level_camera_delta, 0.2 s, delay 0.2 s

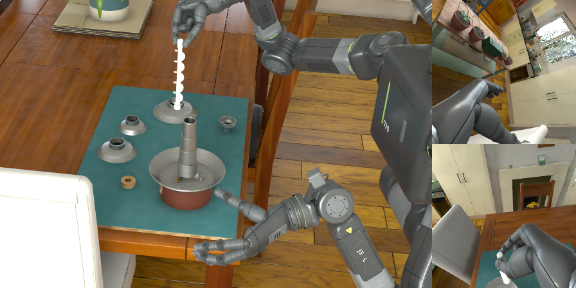R -36 753 1564, -28 75 -60, -91 -1 42, 3, tips 15 33 124, 16 56 126, 6 46 63, -10 43 55, -22 41 51. L 43 827 992, -95 1 31, 28 -41 87, 96, tips 15 12 123, 21 -106 124, 4 -106 125, -13 -107 122, -28 -104 102. Base. Camera 1958, 4 55 83, 100 -6 0

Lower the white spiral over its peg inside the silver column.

R531488457500500500497t501510497i502491497m500499500r500499500l501500500 L500500499 B500500500
